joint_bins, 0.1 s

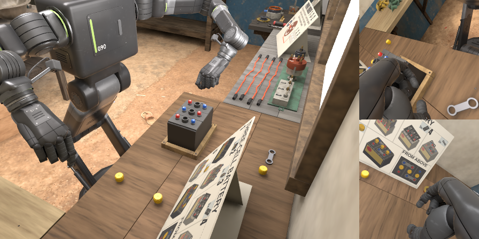R joints 128 106 -115 135 -108 73 -148, 324 -393 238, 0 0 -100, 100 0 0, 20, tips 15 22 124, 15 72 126, 6 44 74, -10 41 66, -21 39 59. L joints 82 66 -95 108 120 -69 -80, 341 238 127, 0 0 -100, 37 93 0, 13, tips 17 -27 106, 18 -66 107, 6 -43 73, -10 -40 65, -21 -39 59. Torso joints 344. Base. Camera 780 -587 671, -46 65 -61, 81 58 2

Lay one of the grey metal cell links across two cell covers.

128 128 128 128 128 128 128 54 128 128 128 128 128 128 128 128 128 128 128 128 128 128 128 126 128 126 126 128 128 122 41 128 128 128 128 128 128 128 128 128 128 128 128 128 128 128 128 128 128 128
